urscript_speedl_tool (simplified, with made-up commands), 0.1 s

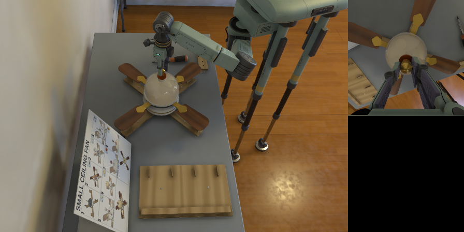R -4 1008 1033, 0 100 0, 38 1 92, 26. Base. Camera 2042, 4 79 61, 100 -5 0

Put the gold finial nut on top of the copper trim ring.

speedl(in_tool([0.004, 0.003, 0.002, -0.05, 0.00, 2.11]), a=5)
rq_move(206)
set_base([0.000, 0.000, 0.00])
